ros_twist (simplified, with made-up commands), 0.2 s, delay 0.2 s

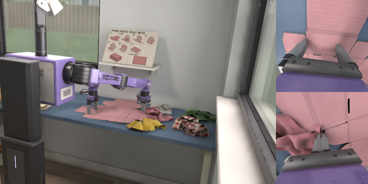R 644 -430 27, -1 1 -100, 2 100 1, 3. L 479 -84 15, 0 -1 -100, 100 4 0, 94. Base. Camera -1036 -935 629, 92 30 -25, 33 -94 7

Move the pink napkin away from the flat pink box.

right_twist: {linear: {x: -0.009, y: -0.005, z: 0.000}, angular: {x: -0.02, y: -0.01, z: -0.01}}
right_gripper: {position: 0.017}
left_twist: {linear: {x: 0.000, y: 0.000, z: 0.000}, angular: {x: 0.00, y: 0.00, z: 0.00}}
left_gripper: {position: 0.094}
cmd_vel: {linear: {x: 0.000, y: 0.000}, angular: {z: 0.00}}
